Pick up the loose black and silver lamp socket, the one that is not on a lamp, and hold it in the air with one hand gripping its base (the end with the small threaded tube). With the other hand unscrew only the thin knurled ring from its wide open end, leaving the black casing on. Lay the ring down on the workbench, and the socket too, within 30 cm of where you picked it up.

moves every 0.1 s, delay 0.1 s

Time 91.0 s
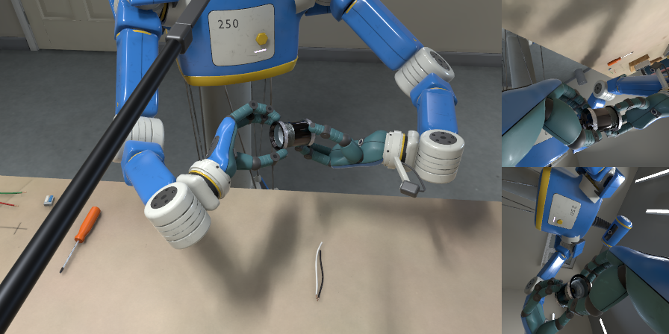C544 R511620390589521540474451583046t516515625i521577626m504577625e443644417 L525623395414449506544421457038t515481624i521429625m504427625e597636463

R500498501527507513500t500494500i500507500m500507500 L500497500490498496500
R499498502545511521500m500505500e479531521 L500496500485497493500
R499499502555513525500t500497500i500503500 L499495501480496490500
R498499502558513526500t499500500e462536533 L500495501476494489500
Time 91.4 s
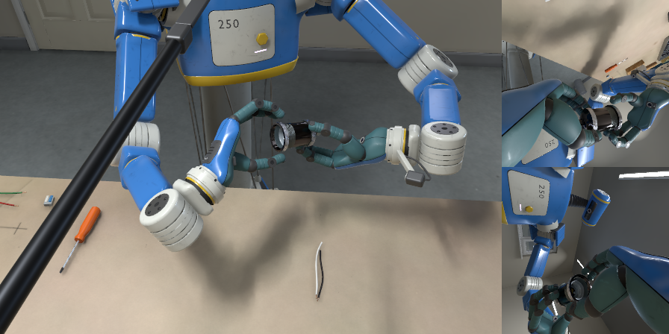C544 R511620389589522540495418557058t515510625i521584626m504583625e439651421 L525623395411456511539413471038t515481624i521429625m504427625e599635463

R498499502558514526500 L500495502473493488500
R499498502558514526500t500501500 L501495502473493487500
R499498502558514526500e438502523 L500495502473494487500
R500498502557514526500 L500495501473494488500
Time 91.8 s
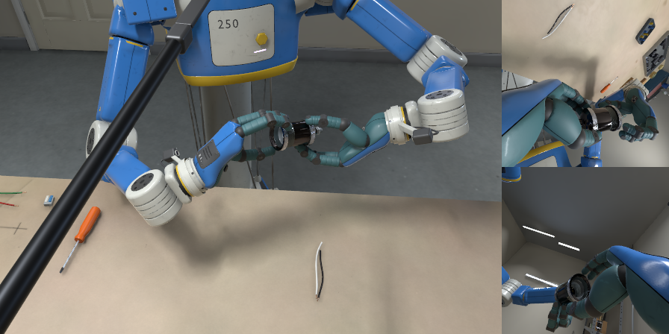C544 R511620390589522540531407481058t515510625i521584626m504583625e423663434 L525623395404476515525403507038t515481624i521429625m504427625e604631467

R499499501554513524500e424452498 L500495501474494488500
R500498502550512522500 L500495501476494489500
R500499502544511521500 L500496502479495490500
R500499502540510519500 L500496502481496492500
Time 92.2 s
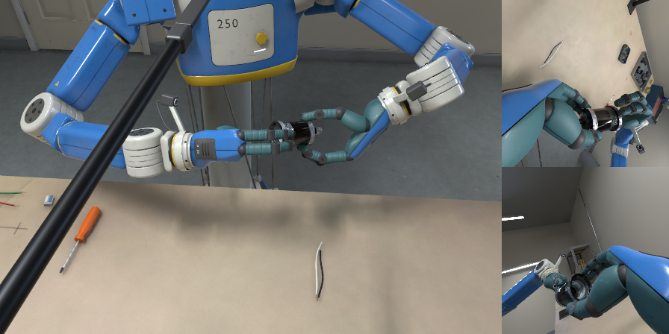C544 R511620390589521541546457422058t515510625i521584626m504583625e395647435 L525622395401496512508409542038t515481624i521429625m504427625e609628471

R500499500536509517500 L501496502483496493500
R500498500536509517500e493403487 L501497502483496493500t503471492i498518495m501512497
R499498500536509517500e504419492 L501497503483496492500
R499499501537509517500e509439495 L500496504483496492500
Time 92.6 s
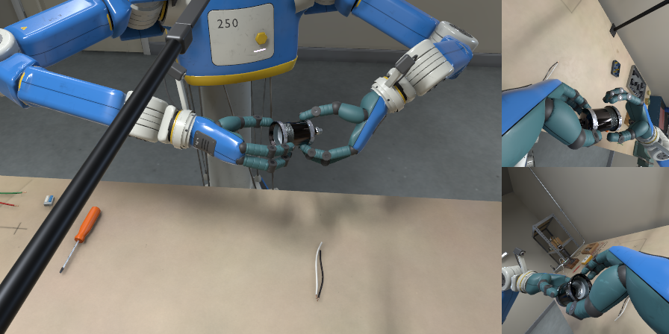C544 R511620390589521541540510409058t515510625i521584626m504583625e384606428 L525622395401509506497422562038t515481624i521429625m504427625e612627476

R499499500539510519500 L500496503482495492500
R499498500546511522500 L500496503478495490500
R500498500553513525500 L500497503475494489500
R501499502557513527500 L499497504473494488500
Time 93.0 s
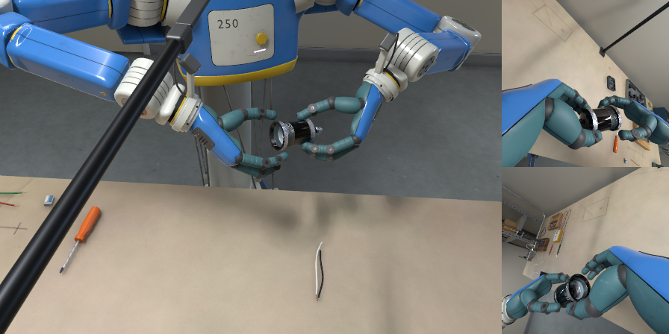C544 R510620389589520540517567428058t515510625i521584626m504583625e388586426 L525622395403522495483443580038t516481624i520429625m504427625e615626480

R501498502557513527500 L499497504473494488500
R500499502558513527500 L499497504475494489500
R500498502558513527500 L499497504479495490500
R500499502557512527500 L499497503484496493500
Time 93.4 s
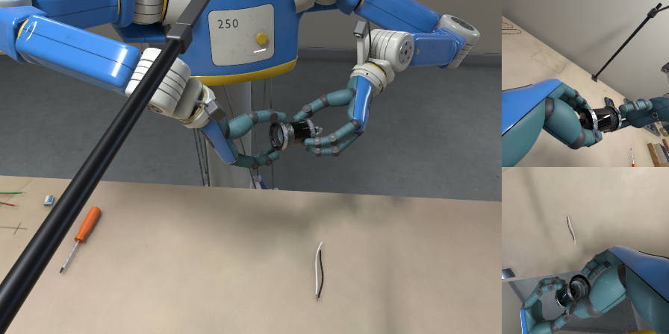C544 R510620389590520539479598498058t515510625i521584626m504583625e400580418 L525622396408532478470477593038t516481624i520429625m504427625e617628486

R501498502555512525500e543521477 L499498502488497495500e498508504
R500499502545510521500e533527482
R499500502532507515500 L499499501497500499500
R498499502517503508500
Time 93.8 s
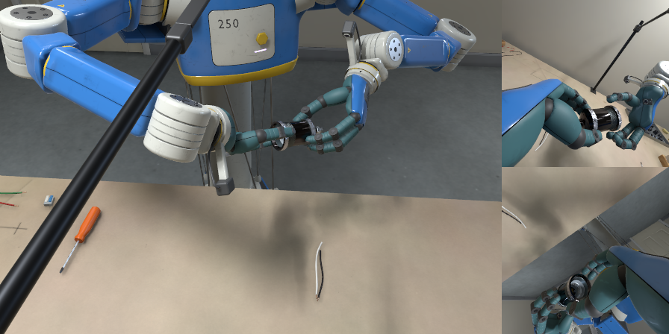C544 R511619389589521540457566562058t515510625i521584626m504583625e415586410 L525622396411533470466492594038t516481624i520429625m504427625e617631488

hold
hold
hold
R500499501499500499500i500499500m500499501
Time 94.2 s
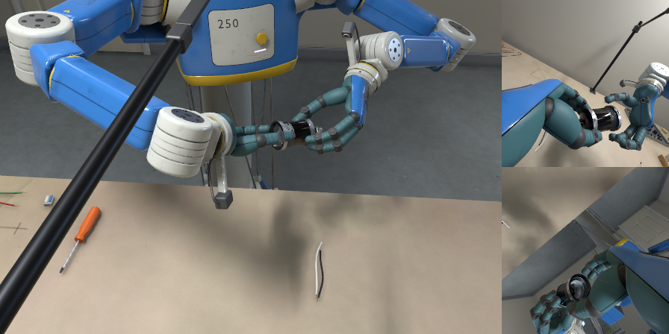C544 R511619390589521540455557569058t515510625i521584626m504583625e418589409 L525622396411533470466493594038t516481624i520429625m504427625e617632488

R500499501496499498500t500504500i500490500m500495501 L500498501502500501500
R499499501490498495500m500495500 L500498500505501502500
R499498501473494487500t500504500i500495500m500494500 L500499500510502504500
R499499501455490479500t500504500i500499500m500494500 L499499500514504506500
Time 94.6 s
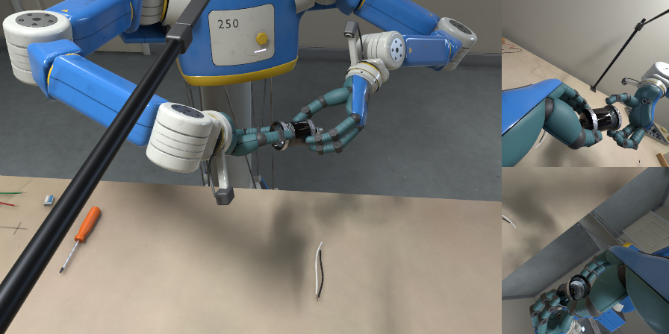C544 R511620389589520540457565563049t515513625i521576626m504579626e417588409 L525622396410533472467488594038t516481624i520429625m504427625e617631488

R499498501444487474500t500504499i500495499m500499499e460491518 L500499500520505509500t501471492
R498498502442487473500t501514498i500487498m500497499 L500499499524506511500
R498498501443487474500t502525495i499481496m500493498 L500499499526506512500
R499498501442487473500t502528494i499480495m500492498 L500500498527506513500
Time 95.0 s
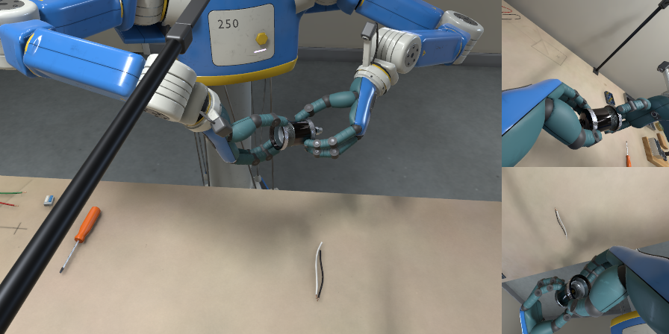C544 R511620390589520540481598493044t515516624i522575625m504575625e403586415 L525622396405527487477459588038t515481624i520429625m504427625e618625484

R499499500442487473500t502528494i499478495m500491498e463513523 L500501498527506513500
R499499501443487473500t502526494i499480495m501492498 L500501498527507512500
R499499501445488474500t501523495i499482496m501493498 L500501499526507512500
R499499502448488475500t501519497i499485497m501495499 L500501499525506511500
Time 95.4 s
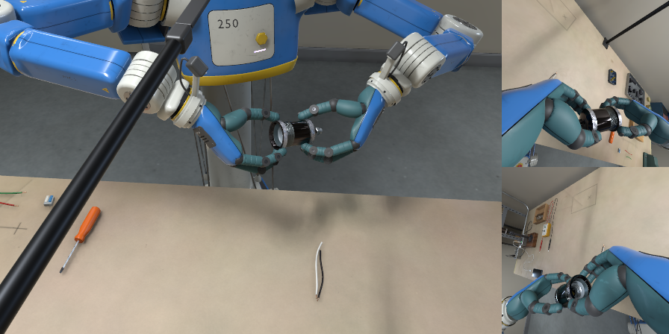C544 R511619390589521541519563425043t515516624i521574625m504574625e389590424 L525622395401512504493427568038t514481624i520429625m504427626e615624479

R500499502454489478500t501516497i499487497m500496499 L500501500523505510500
R501500501458490480500t501514498i499488498m500497499 L500501500520504509500
R501500501462491482500t501512498i499489498 L500501500518504509500
R500500501462491481500i500490498 L500501500518504509500
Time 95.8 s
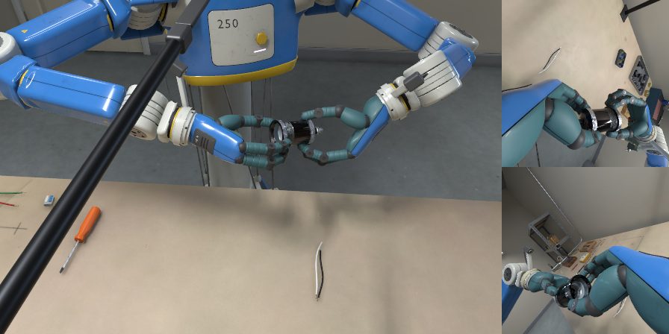C544 R511619390589522541542500409044t515516624i521574626m504574625e383609429 L525622395401497512508410543038t514481624i520429625m504427626e611626473

R499499501460491480500 L499500501519505509500
R499500500459490479500t501515498i500488498e561605526 L499501501520505509500
R499500500454489478500t501517497i499487497m500496499 L500501501522505510500
R500500501450488476500 L500501501524505511500
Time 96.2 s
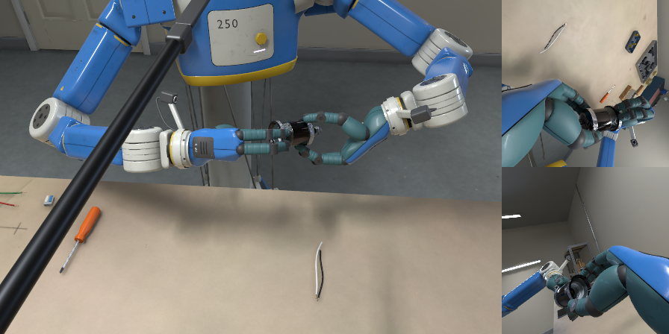C544 R510619390589522540545451426044t515515624i522574626m504574625e397651437 L525623395403483515520404520038t515481624i520429625m504427626e607628469

R501500501446487474500e576528495 L500501502525506512500
R501499502444486474500 L500502502526506512500
R500499502441486473500 L499501502525506512500
R499499502441486473500 L499501502522505511500
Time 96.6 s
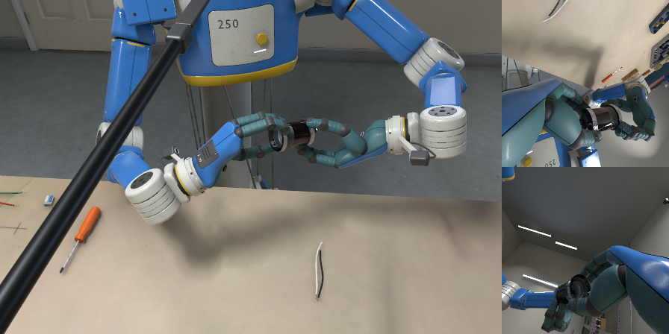C544 R510620389589521540524403496044t515516624i521575625m504574625e426665436 L525623395408462512536409481038t515481624i520428625m504427626e602632464

R499499502440486473500e538460461 L499500503518504509500
R500498502441486474500i499486497 L499499503513503506500
R499498502450488478500 L499499503508502504500
R499498502461491483500e508467477
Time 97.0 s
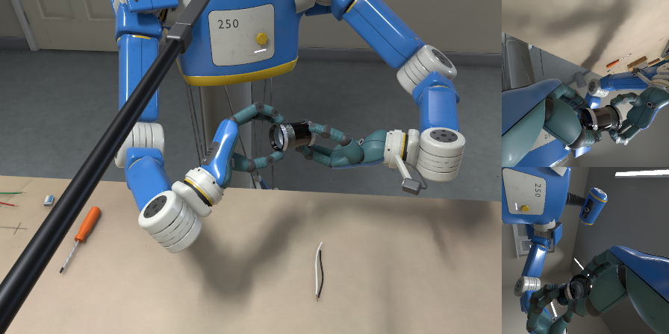C544 R511620389589520540486428568044t515516624i521574625m504574625e442653423 L525623395414450506544420459038t515481624i520429625m505427626e598635463

R498499502477495490500
R498498501
hold
hold
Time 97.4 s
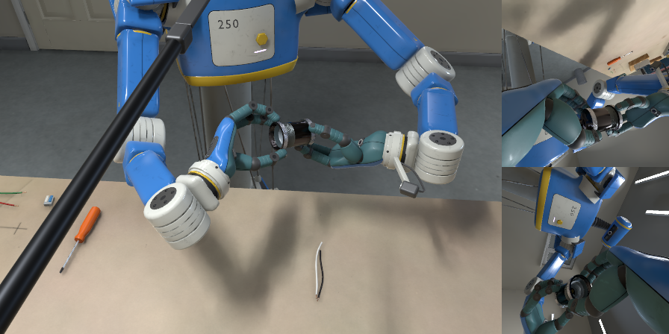C544 R510620389589520540473452584044t515516624i521574625m504574625e444644417 L525623395415448506544421457038t515481624i520429625m505427626e598636463

hold
Rt500511499i500491499m501497500
Rt500503500i500498500m500499500
R499498501504501502500t500498500i500501500m500501500e496499500 L499498501498500499500
R499498501511503505500t500497500i500503500m500504500 L499498501495499497500
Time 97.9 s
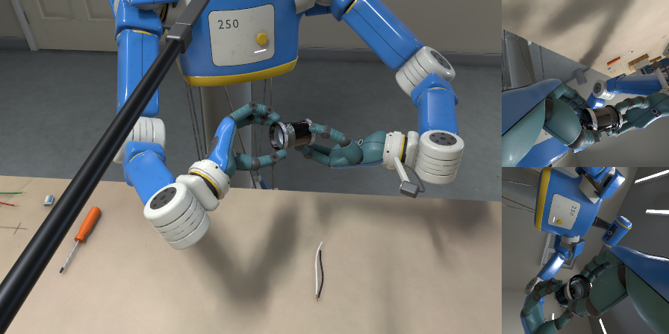C544 R511620389589521540473452583045t515515624i522575626m504575625e444644417 L525623395414449506544421458038t515481624i520429625m505427626e598636463

R499499502528507513500t500494500i500507500m500508500 L500497501490498495500
R499499502545511521500t500494500i499508500 L500496501485496493500
R499499502555513525500t500497500i500505500e471539530 L500495501480495491500
R498498502557513526500t500501500 L500495500476494489500t501471492i500517496
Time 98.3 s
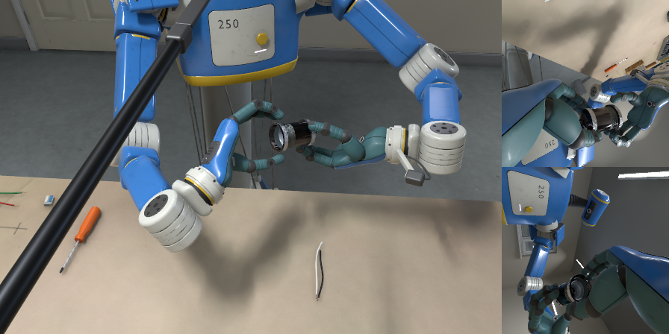C544 R511620389589521540490424564057t515510624i521582626m504581625e439651421 L525623395412454510541414468038t515481624i520429625m505427626e599634463

R498498502558513526500 L500495501474494488500
R499499501559514526500e447519531 L500494501473494487500
R499499501558514526500 L501495501473494487500e515488512
R499499502558514526500 L500495501472493487500
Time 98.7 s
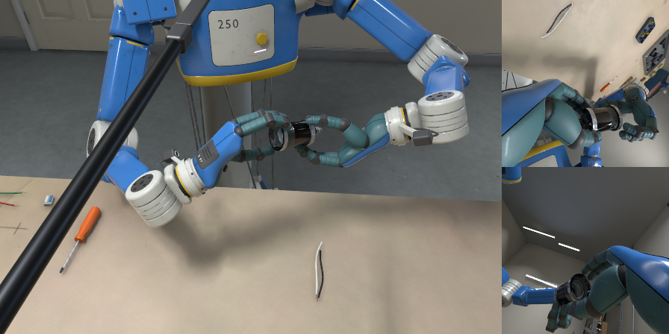C544 R511620389589521540531407480058t516510624i522584626m504583625e423663434 L525623395404476515526404507038t515481624i521428625m505427626e604631466

R499498502553513524500 L500495502474494488500
R500498503549512523500e429425485 L500495502477495489500
R501498502545511521500 L501496502479495491500
R500499501540510519500 L501497502481495492500
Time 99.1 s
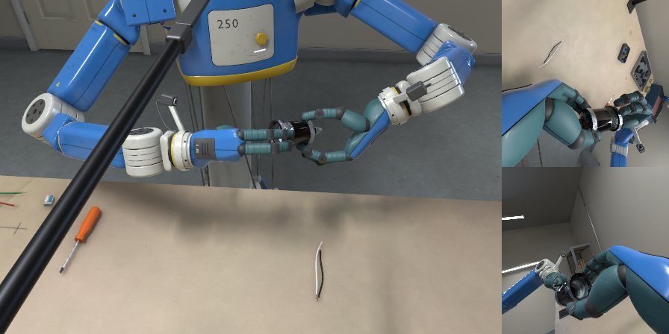C544 R511620390589521541546457423058t516510624i522584626m504583625e395647435 L525622395401496512509409541038t514481624i521429625m505427626e610627471

R500498500537509517500 L500497503483496492500
R499498500535509516500e493402488 L501496502483496492500e503496504
R498498500535509517500e503417493 L501496502483496493500e507495510
R498499501536509517500 L501496503483496493500e507494510
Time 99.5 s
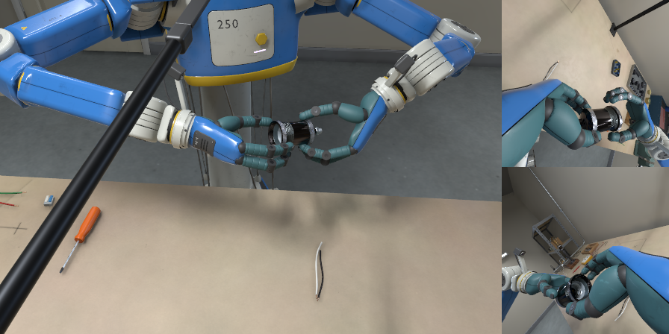C544 R511620390589520541539510409058t516510624i522584626m504583625e383606428 L525622395401509506497422562038t514481624i521429625m505427626e613625476

R499498500538509518500e513451495 L499497504482496492500e507496511
R500499500544511521500 L499497503479495490500
R501499500552512525500 L499497503475494489500t504471492i499517495m500513496
R501499501557513527500 L499496504473494488500
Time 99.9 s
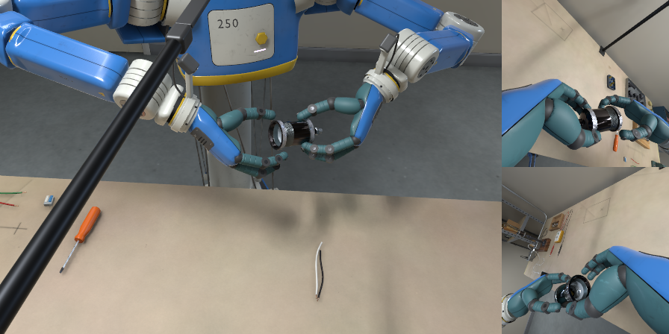C544 R510620389589520540518565427058t516510624i522584626m504583625e387585427 L525622395402521496484442580038t514481624i521429625m505427626e616624480

R501498502557513527500 L500497504474494488500
R500499502558513528500e542490476 L499497504475494489500
R500498502558513527500 L499498503478495490500
R500498502557513527500e544516474 L499497503483496493500
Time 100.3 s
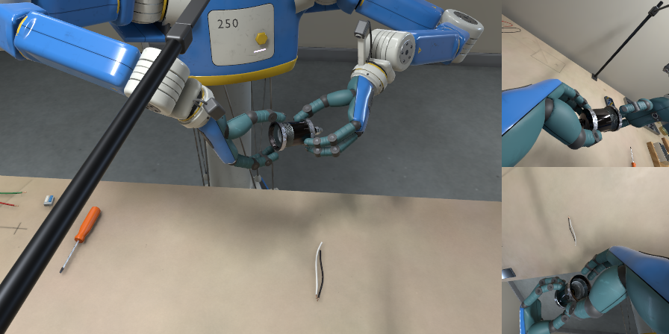C544 R510620389589520540479598496058t516510624i522584626m504583625e400579419 L525622396408532479471477593038t515481624i521429625m504427625e618625486

R500499502555512526500 L499498502488497495500
R499500502547510521500 L499498502493498497500
R500499501534507515500
R499499502519504508500 L499498502
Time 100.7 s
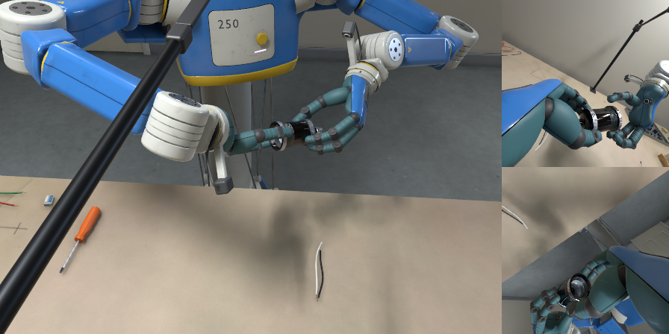C544 R510619389589521540457567561058t516510624i522584626m504583625e415584410 L525622396411534470466492594038t515481624i521429625m504427625e617630488

hold
hold
hold
hold
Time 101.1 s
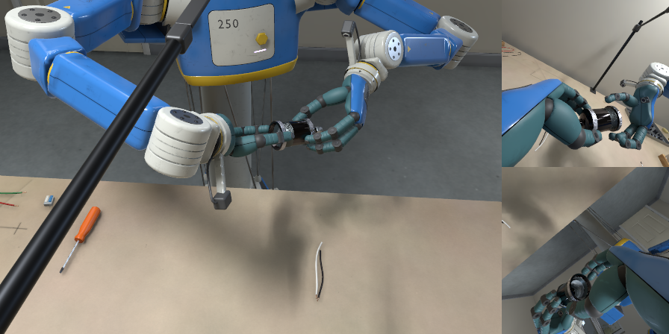C544 R510619389589520540456558569058t516510624i522584626m504583625e418587409 L525621396411534470466493594038t515481624i521429625m504427625e617630488

R500499501496499499500t500505500i500490500m500495500 L500499500502501501500
R500499501490498496500 L500499500504501502500
R500498502473494487500t500505500i500495500m500495500 L500499500509502504500
R499499502455490479500t500504500i500500499m500495500 L500499500514503507500
R498498502444487474500t499500500i500498500m501500500 L500498499520505509500
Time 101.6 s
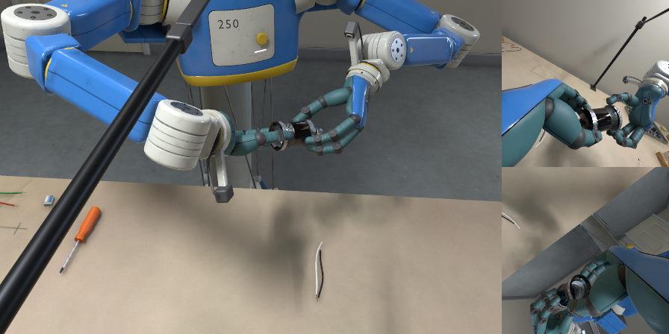C544 R511620389589521540458570558048t516515625i522576626m504578625e416585410 L525622396409533474468486594038t516481624i521429625m504427625e618628487

R498498502442487473500t500509499i499490499m500498500e457496521 L500499499524506511500
R498498501442487473500t501521496i499483497m500495498 L500499499526506512500
R499498500442487473500t502529493i499480495m500491498 L500501498527506513500
R499499500442487473500t502527494i499481495m500493498 L500501498528506513500t501471492m501512496
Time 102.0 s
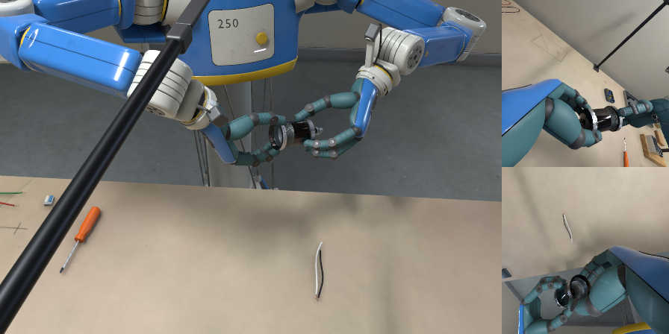C544 R510620389589520540485598484044t515516624i521575626m504576625e399584418 L525622395404526490478455587038t516481624i521429625m504427625e618622483

R499499501442487473500t502526494i499480495m501492498e468517521 L500501498528506513500
R499498502447488475500t502523495i499482496m501493499 L500500499525506512500
R499498502450489477500t502521496i499484497m501494499 L500501500523506511500
R500499502456490479500t501518496i499486497m500495499 L500501500521505510500
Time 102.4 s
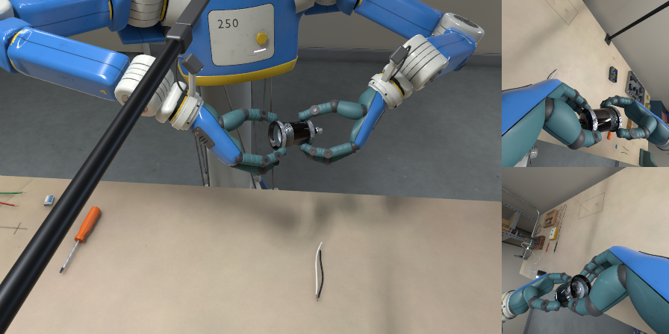C544 R510619389589521541523556420043t515517624i521574625m504575625e387590426 L525622395401510504495424565038t515481624i521429625m504427625e615623477

R501500501460490481500t501516497i499487498 L500501500519504509500
R501500501463491482500t501514498i499488498m500496499 L500501500518504508500
R500500501463491482500i499489498 L500500500518504508500
R499500501461491480500t501513498m500497499 L499500501519505509500
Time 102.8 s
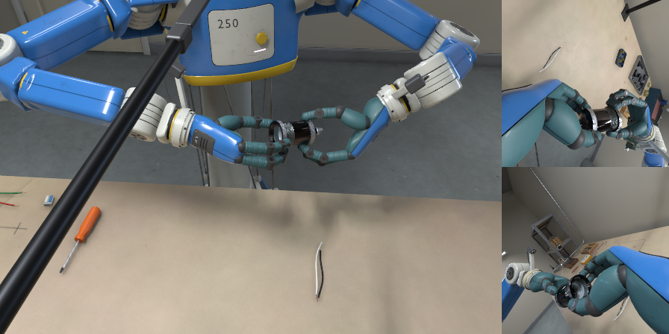C544 R511619390589522541542497409043t515517624i521575626m504575625e384614429 L525623395401495511509409542038t514481624i521429625m504427625e611626473

R498500500458490479500e558614526 L499500501520505510500
R499500500454489477500t501514498i500488498 L499501501522505511500
R499499500450488476500 L500501501523505511500
R500500501448487475500t501515498e576533498 L501502502524506511500
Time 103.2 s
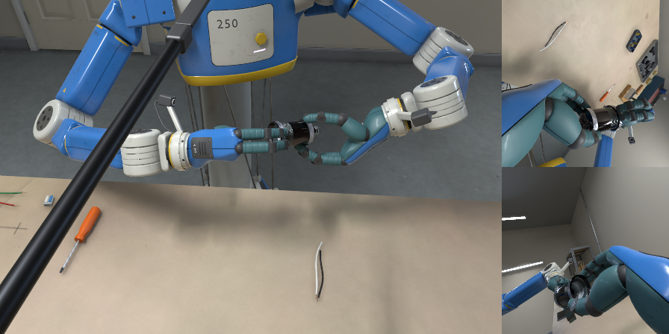C544 R510619389589522540544439434044t516516624i521575626m504575625e402656438 L524623395403479514523404514038t515481624i521429625m504427625e607628468

R500499501444486474500 L500502502526506512500
R499498502442485473500 L498502503526506512500
R498498502442485473500 L498501502523506511500
R499497502441485473500e541462460 L498500502519505509500
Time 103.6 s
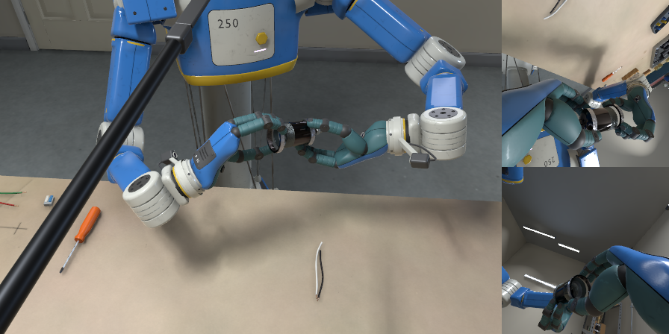C544 R509620389590521539522402502044t515516624i522574626m504575625e429664434 L525623395409460511537410479038t515481624i521429625m504427625e602632464

R499497502441486473500 L499500502514503507500e489512496
R499497502447487476500 L499500503509502504500
R499497502459490482500e511464475 L499499503504501502500
R499497502474493489500
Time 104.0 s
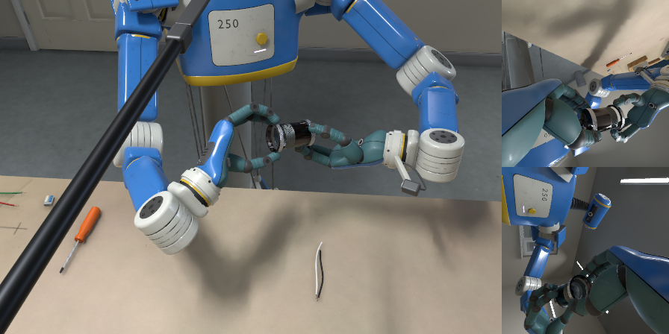C544 R509620389590520540484432571044t515516624i522574626m504575625e442649420 L525624395414449506544421458038t515481624i521429625m504427625e598636463

R498498501487497495500e497485491
hold
hold
R500498502500500500500
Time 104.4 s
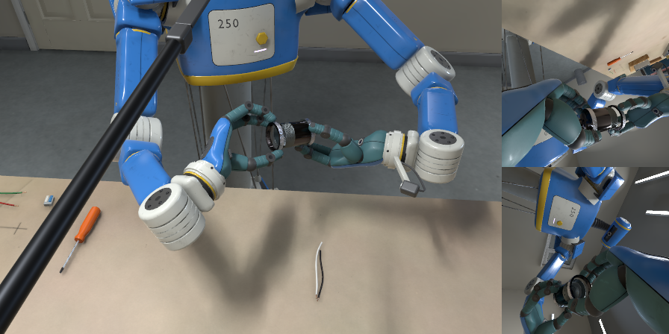C544 R509619389589521540473453584044t515516624i522574626m504575625e442643416 L525623395414449506544421457038t515481624i521429625m504427625e598636463

R500498502
hold
hold
R500498502
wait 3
R489497497501501502500 L502500502497500499500
R479496492504502505500 L505502502492500497500
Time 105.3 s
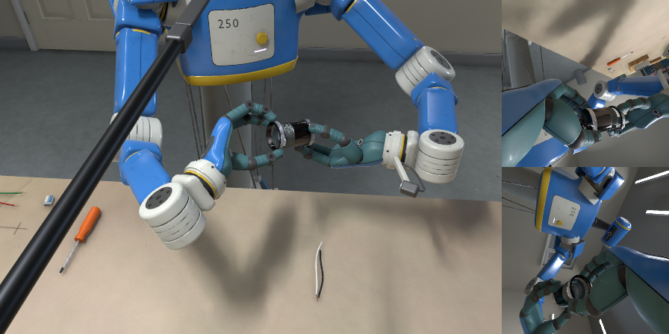C544 R509619389589521540473453584044t515516624i522574626m504575625e442643416 L525624395414449506544421457038t515481624i521429625m504427625e598636463

R474496490509504512500 L505503501486499494500
R478497491513505518500 L502503499482499492500
R482498493515507522500 L500503498481499491500
R484500493515508522500 L499503498480499491500
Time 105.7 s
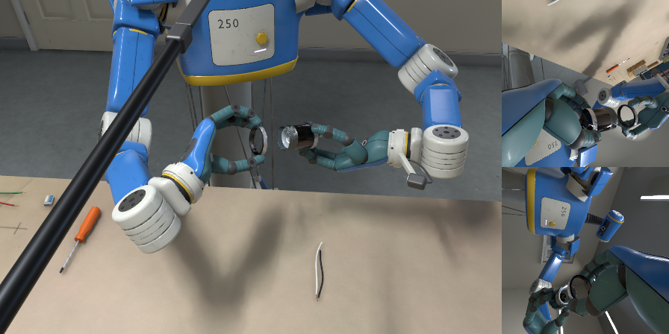C544 R501619385587529539485441579044t515516624i522574626m504575625e436642416 L526626395411456512539413471038t515481624i521429625m504427625e599634463

R485501494515510522500 L499504498480499491500
R486502494514511522500e474497502 L499504498480499491500
R487503494514512521500e472497503 L498505498480499491500
R487505494513513521500 L498505497480498491500
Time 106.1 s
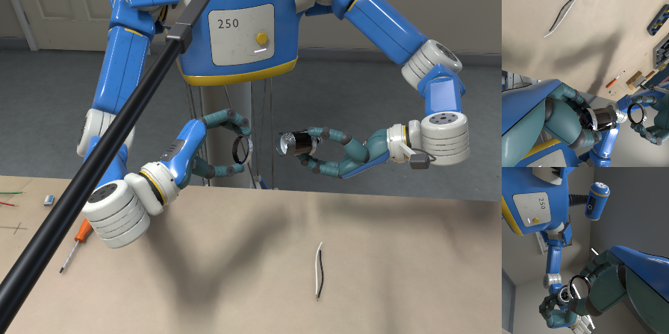C544 R495620382581547536514425565044t515516624i522574626m504575625e427642417 L526628394406472521528404497038t515481624i521429625m504427625e601632463

R487506495513514521500 L497506497480499491500
R488506495512515521500 L497506497480499491500
R488508495512516520500 L496507497480499491500
R489508495511517520500 L496508496480498491500
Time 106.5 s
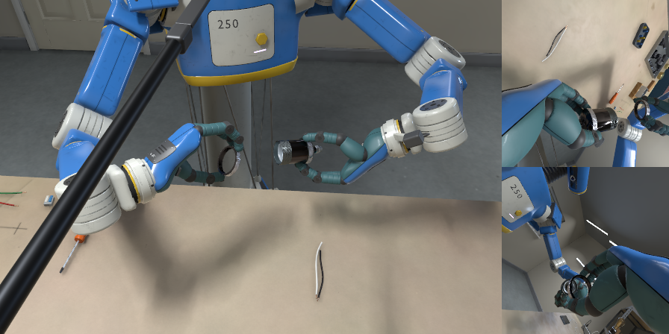C544 R490624379571563532547424545044t515516624i522574626m504575625e416641419 L525632392404490525516404523038t515481624i521429625m504427625e602631464

R489510495510517519500 L496509496480499491500
R490510495509518519500 L496509496480499491500
R491512495508519519500 L496509497480499491500t503471492m501513495
R491513495507520518500 L495509497480499492500
